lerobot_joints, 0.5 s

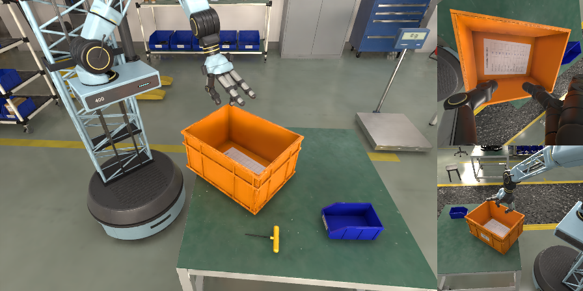R joints -94 38 -74 125 -124 -37 159, 553 306 961, 30 4 -95, 94 12 31, 50, tips 0 -38 176, 30 122 159, 0 36 178, -30 119 162. Torso joints 449. Camera 1200 -244 1441, -60 48 -64, 64 77 -3
{"j1.pos": -94.0, "j2.pos": 38.5, "j3.pos": -74.0, "j4.pos": 124.9, "j5.pos": -124.3, "j6.pos": -37.0, "j7.pos": 158.5, "grip.pos": 33, "thumb_x.pos": 0.0, "thumb_y.pos": -37.6, "thumb_z.pos": 175.8, "index_x.pos": 30.3, "index_y.pos": 122.4, "index_z.pos": 159.1, "middle_x.pos": 0.0, "middle_y.pos": 35.6, "middle_z.pos": 177.9, "ring_x.pos": -30.3, "ring_y.pos": 118.8, "ring_z.pos": 162.1, "t1.pos": 449.2}

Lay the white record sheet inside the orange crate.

{"done": true}
